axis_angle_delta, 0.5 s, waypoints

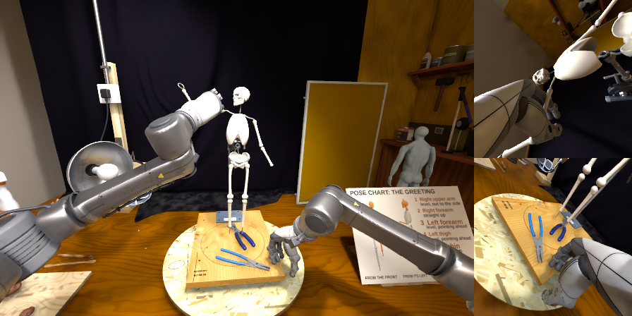R 612 -138 86, -8 -5 -100, 85 52 -9, 49, tips 13 18 134, 25 82 135, 6 84 135, -11 84 131. L 777 95 541, 98 20 8, -13 83 -54, 12, tips 16 -33 134, 25 -56 132, 6 -65 135, -11 -66 131. Base. Head 0 15. Camera 143 1 543, 97 0 -26, 0 -100 0

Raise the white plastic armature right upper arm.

right position: -0.3 -0.5 -2.4; rotation: -0.50 0.86 -0.14 3.9; gripper: 5.3; thumb: 0.0 0.0 0.0; index: -0.1 1.0 0.1; middle: 0.0 -0.1 0.3; ring: 0.0 0.0 0.0
left position: 0.3 0.3 -1.7; rotation: -0.17 0.96 0.23 19.9; gripper: 1.1; thumb: 0.0 0.1 0.0; index: 0.0 0.1 0.0; middle: 0.0 0.0 0.0; ring: 0.0 0.0 0.0
base: 0.0 0.0 0.0
